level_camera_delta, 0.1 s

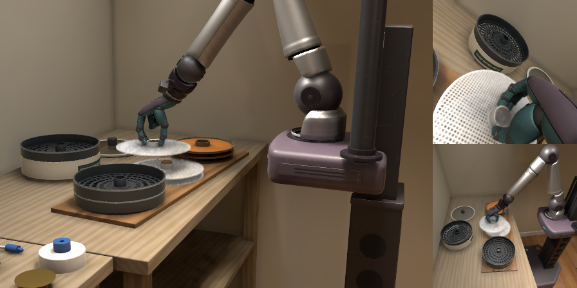R -170 376 1566, 1 100 0, -91 1 42, 31, tips 15 20 124, 24 66 125, 6 67 126, -10 43 56, -22 42 51. Base. Camera 1344, 1 24 97, 100 -2 0

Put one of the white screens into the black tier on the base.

R464489505500499501485t501516497i499492498m500491497r500499500l501500500 B500500500
